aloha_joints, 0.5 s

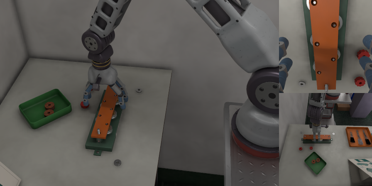R joints 19 42 111 0 27 -20, 714 -170 101, -1 1 -100, 100 0 -1, 110, tips 18 -63 149, 18 64 149, -18 64 149, -18 -64 149. Torso joints 506. Base. Camera 441 735 972, 13 -73 -67, -99 -16 -2
[0.339, 0.740, 1.942, 0.005, 0.472, -0.347, 0.88, 0.018, -0.063, 0.149, 0.018, 0.064, 0.149, -0.018, 0.064, 0.149, -0.018, -0.064, 0.149, 0.506, 0.000, 0.000, 0.000]

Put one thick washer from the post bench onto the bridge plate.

[0.343, 0.738, 1.944, 0.005, 0.473, -0.352, 1.00, 0.018, -0.072, 0.147, 0.018, 0.073, 0.147, -0.018, 0.073, 0.147, -0.018, -0.072, 0.147, 0.506, 0.000, 0.000, 0.000]
